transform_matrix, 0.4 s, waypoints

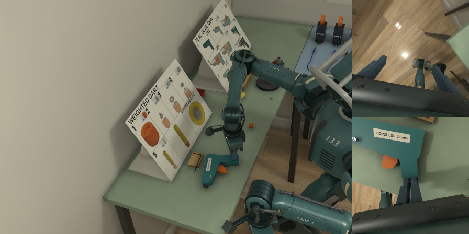R 391 -157 861, 0 -2 -100, 4 -100 2, 6. L 440 346 1043, 0 0 -100, 0 -100 0, 110. Base. Camera 637 961 2068, -3 -76 -65, -99 13 -10
right matrix: 0.999 0.039 -0.003 0.391 0.039 -0.999 -0.016 -0.157 -0.003 0.016 -1.000 0.861; gripper: 0.006
left matrix: 1.000 0.000 0.000 0.440 0.000 -1.000 -0.001 0.346 0.000 0.001 -1.000 1.043; gripper: 0.110
base: 0.000 0.000 0.000

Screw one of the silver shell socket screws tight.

right matrix: 0.678 -0.735 -0.005 0.391 -0.735 -0.678 -0.012 -0.157 0.006 0.012 -1.000 0.861; gripper: 0.000
